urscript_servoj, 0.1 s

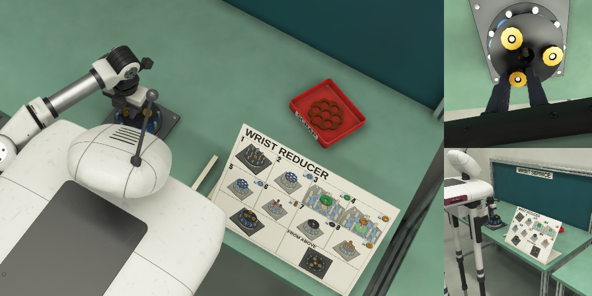R joints -106 94 75 129 77 98 150, 514 238 100, 0 0 -100, 9 -100 0, 24. Torso joints 595. Base. Camera -302 -385 1791, 44 18 -88, 50 -86 7
servoj([-1.8417, 1.6485, 1.3148, 2.2445, 1.3473, 1.7187, 2.6240])
rq_move(199)
set_torso([0.595])
set_base([0.000, 0.000, 0.0000])

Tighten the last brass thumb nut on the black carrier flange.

servoj([-1.8425, 1.6537, 1.3196, 2.2436, 1.3462, 1.7125, 2.6606])
rq_move(164)
set_base([0.000, 0.000, -0.0001])
